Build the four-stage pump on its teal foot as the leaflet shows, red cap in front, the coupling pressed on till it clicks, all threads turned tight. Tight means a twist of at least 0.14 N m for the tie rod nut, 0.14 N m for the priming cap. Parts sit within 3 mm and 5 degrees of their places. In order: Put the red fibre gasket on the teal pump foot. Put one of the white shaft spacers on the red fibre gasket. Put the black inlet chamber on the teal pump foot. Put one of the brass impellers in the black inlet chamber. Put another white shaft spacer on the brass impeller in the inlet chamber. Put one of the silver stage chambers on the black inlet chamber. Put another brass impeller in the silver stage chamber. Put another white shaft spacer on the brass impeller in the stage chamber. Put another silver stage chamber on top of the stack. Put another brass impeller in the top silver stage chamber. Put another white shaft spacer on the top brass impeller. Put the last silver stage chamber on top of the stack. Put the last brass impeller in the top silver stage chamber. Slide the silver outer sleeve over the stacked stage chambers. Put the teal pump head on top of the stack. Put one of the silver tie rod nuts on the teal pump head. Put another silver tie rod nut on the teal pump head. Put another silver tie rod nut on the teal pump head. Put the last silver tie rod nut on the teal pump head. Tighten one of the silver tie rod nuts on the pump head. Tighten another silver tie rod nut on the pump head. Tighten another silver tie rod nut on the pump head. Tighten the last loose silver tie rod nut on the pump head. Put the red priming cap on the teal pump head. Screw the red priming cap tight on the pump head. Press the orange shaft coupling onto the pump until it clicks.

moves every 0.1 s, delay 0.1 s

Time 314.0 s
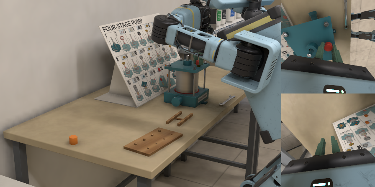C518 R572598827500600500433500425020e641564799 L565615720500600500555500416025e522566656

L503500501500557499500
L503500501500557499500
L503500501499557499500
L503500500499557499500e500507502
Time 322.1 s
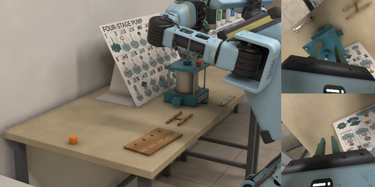C518 R572598827499600500433499425020e641564799 L556607712500600500405500470044e517566649

L458512456499476500500e478509446
L457509457499476500500e483507445
L457511457499476500500e488509444
L457511457500476500500e492510443
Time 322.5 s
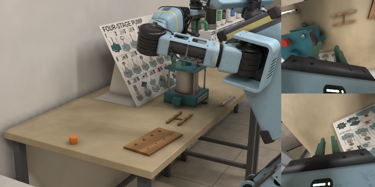C518 R572598827500600500433500425020e641564799 L537612692500600500421500438044e508570625

L457510457500477500500e497508445
L457510456499477500500
L458510456499476500500
L457511457499476501500
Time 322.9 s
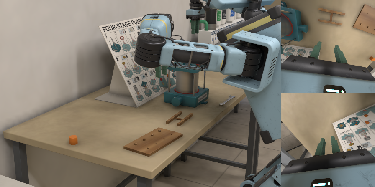C518 R572598827500600500433499425020e641564799 L518616673501600500449501414044e506574600

L457511458499476501500
L456511458500476500500
L455512459500477500500e512506466
L455513460499477501500e512505470
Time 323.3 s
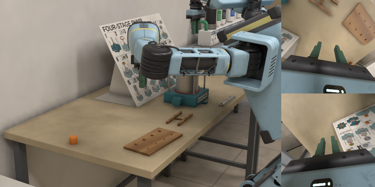C518 R572598827500600500433499425020e641564799 L501621656501600500479500402044e510579581

L454513461499476501500e510504478
L454514462500476500500
L453515462500476501500
L453516463499476501500
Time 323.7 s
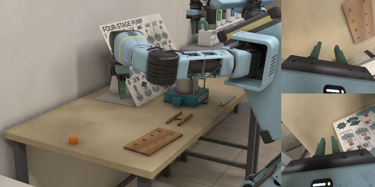C518 R572598827499600500433499425020e641564799 L481626639501600500516500401044e515581570

L452516465499476501500
L452517466500476501500
L451517466500477501500
L451516467500477501500
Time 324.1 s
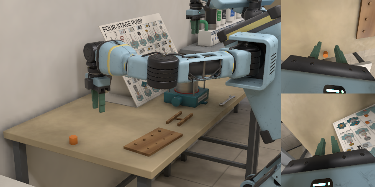C518 R572598827500600500433500425020e641564799 L457635620501600500555500416044e516584569

L456516470500479501500e490502520
L463518476499482501500
L474518484499488501500
L488518493500495501500
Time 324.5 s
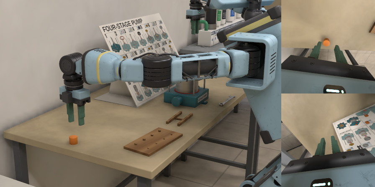C518 R572598827500600500433500425020e641564799 L439642608501600500577499437044e511586578

L496513499500499501500
hold
hold
hold
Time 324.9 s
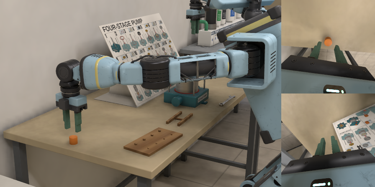C518 R572598827500600500433500425020e641564799 L438647606500600500579500438044e510588581

hold
hold
L499507500500499500500
L499514499
L500522499
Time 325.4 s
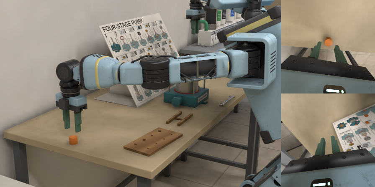C518 R572598827500600500433500425020e641564799 L437648607500600500579500439044e510589581

L500525498
L500521499
L500514500500500501460
L500507500500500500460
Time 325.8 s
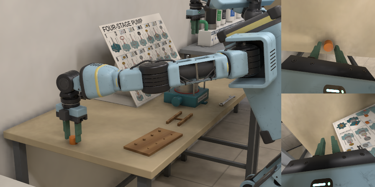C518 R572598827500600500433500425020e641564799 L437658606500600500579500439044e510593582

L500502500500500500464
hold
L500499500
L500493500
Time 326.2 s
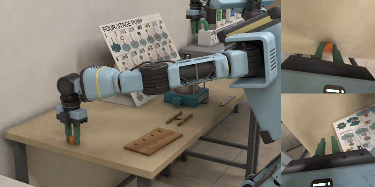C518 R572598827500600500433500425020e641564799 L437659606500600500579500439029e510593582

L502485503
L511478512501499500500
L522476522
L532476533500499500500
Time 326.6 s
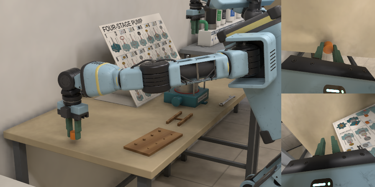C518 R572598827500600500433500425020e641564799 L438655607500600500579500439029e511591579

L539477541
L542477544500499499500
L542478543500498499500e501490498
L542478544e499489503
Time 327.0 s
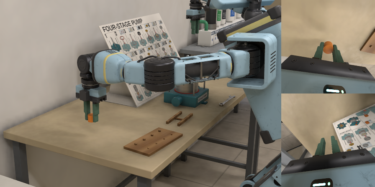C518 R572598827500600500433500425020e641564799 L455643625499600500580501441029e513587573

L542477544501499499500
L542477545501498499500
L542478544500498499500
L542478544
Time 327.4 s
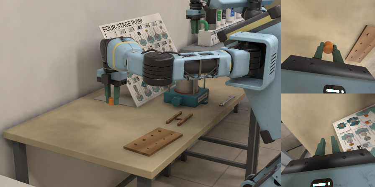C518 R572598827500600500433500425020e641564799 L471634642499600500582501442029e512583576

L541477544500499499500e491488528
L541477544e491487532
L542478544500499500500e492487536
L542478544500498500500e494486538
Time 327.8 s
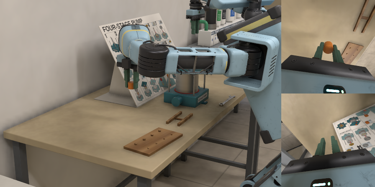C518 R572598827500600500433500425020e641564799 L492623664500600500583500444029e508579589

L541477544e496485541
L541478543501499500500e498483543
L542479543500499499500
L541476543500498499500
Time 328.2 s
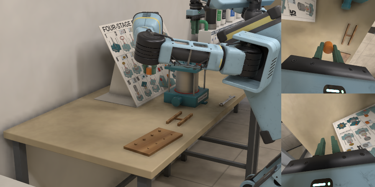C518 R572598827500600500433500425020e641564799 L511613683500600500584500446029e506572607

L541477543
L541478544501499500500
L541478543501499500500
L541478543
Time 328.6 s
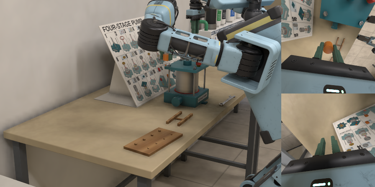C518 R572598827500600500433500425020e641564799 L529603702500600500585500448029e510565629

L540478542500499500500
L535482536500498500500e526482538
L528487529
L518498518
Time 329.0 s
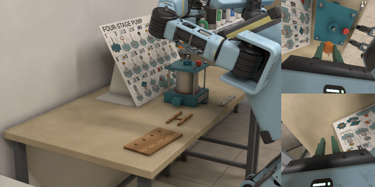C518 R572598827500600500433500425020e641564799 L547594720500600499586499450029e521557650

L509509509501500500500
L502508503
hold
L500500500
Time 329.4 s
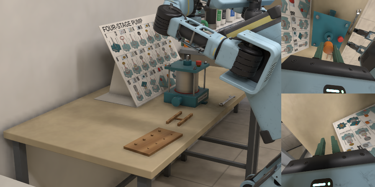C518 R572598827500600500433500425020e641564799 L552595725500600500587500450029e524557655

hold
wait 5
L500500499
hold
hold
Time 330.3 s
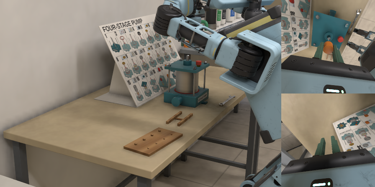C518 R572598827500600500433500425020e641564799 L552595725500600500587500450029e524557655

hold
L501507502
L503514503
L503519503
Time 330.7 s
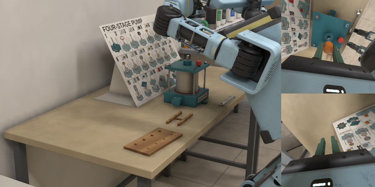C518 R572598827500600500433500425020e641564799 L552597726500600500587500450029e524557655

L502521503500500501500
L502518502
L501513501
L500511500
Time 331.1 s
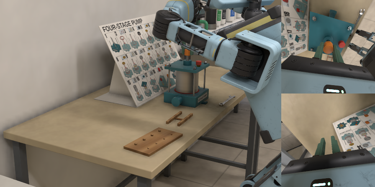C518 R572598827500600500433500425020e641564799 L553605727500600500587500450029e523561656

L500512499
L499513499
L499514499
L499515499
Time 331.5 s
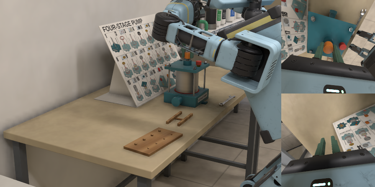C518 R572598827500600500433500425020e641564799 L553608727500600501587501450029e523563656

L499515499
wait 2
L499510499
L499507499
L499504499
L499502499
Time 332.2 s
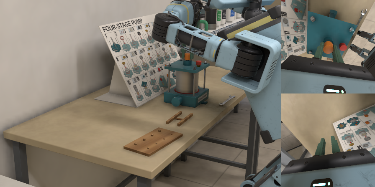C518 R572598827500600500433500425020e641564799 L553609727499600501587501450029e522564656

hold
L499501499
hold
hold
L499500499
L499498499
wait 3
L499498499500500500514
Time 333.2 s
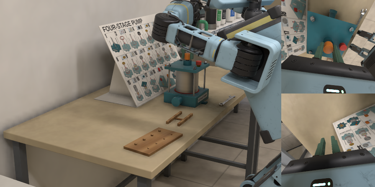C518 R572598827500600500433500425020e641564799 L553609727500600500587500450029e522564656

hold
hold
hold
L500496501
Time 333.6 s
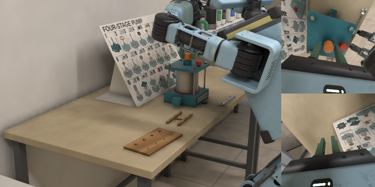C518 R572598827500600500433500425020e641564799 L553609727500600500587500450043e522564656

L500489501
L500481497
L498474491
L494475480
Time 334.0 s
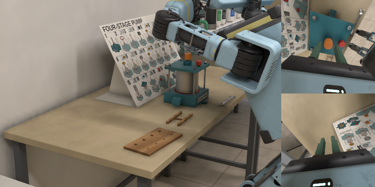C518 R572598827500600500433500425020e641564799 L553604726500600500587500450043e523561656

L489484465
L485492452
L483493445
L483493444e483491444
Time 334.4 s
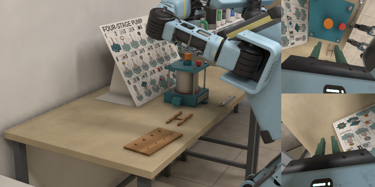C518 R572598827500600500433499425020e641564799 L548596709499600501586501450043e517558643

L484494447e490486445
L488494458e493493455
L492496472
L495499485
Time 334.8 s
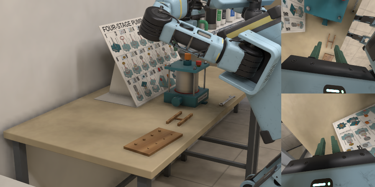C518 R572598827500600500433499425020e641564799 L542594690499600501586501450043e511555620

hold
L500500499
hold
hold
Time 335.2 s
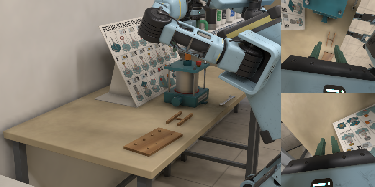C518 R572598827500600500433500425020e641564799 L541593686500600500586501450043e511555616

hold
hold
hold
hold
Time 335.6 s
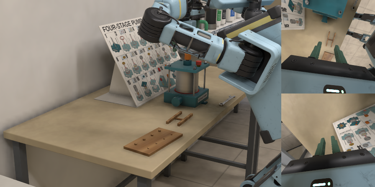C518 R572598827500600500433500425020e641564799 L541593686500600500586500450043e511555616

hold
hold
hold
hold
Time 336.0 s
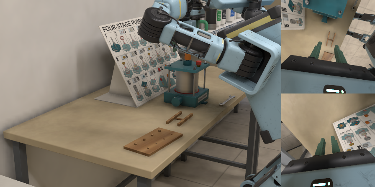C518 R572598827500600500433500425020e641564799 L541593686500600500586500450043e511555617

done
